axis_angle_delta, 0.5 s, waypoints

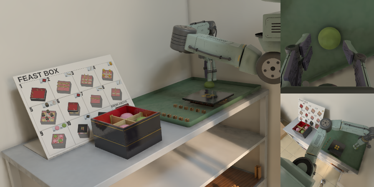R 693 -284 65, -1 1 -100, 84 -55 -1, 60. Base. Camera -222 1027 458, 71 -64 -28, -69 -72 -10

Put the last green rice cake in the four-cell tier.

position: 0.3 -0.4 -2.6; rotation: -0.60 -0.50 0.63 0.7; gripper: 5.1
